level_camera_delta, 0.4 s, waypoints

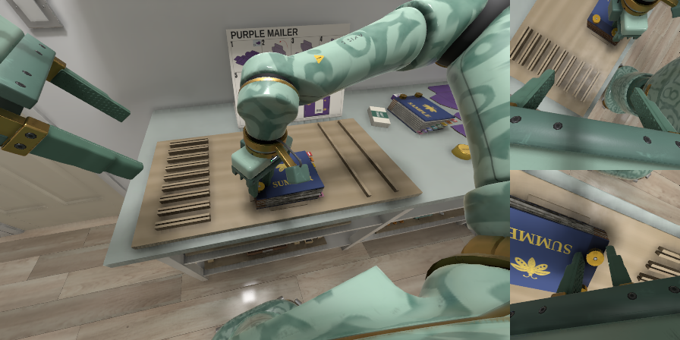R 11 320 211, -3 100 -2, -71 -3 -71, 32. L -165 137 165, 40 88 24, 51 0 -86, 110. Base. Head -21 51. Camera 403, 0 78 63, 100 0 0

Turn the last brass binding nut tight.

R501499500500500500468 L500500500 B500500500
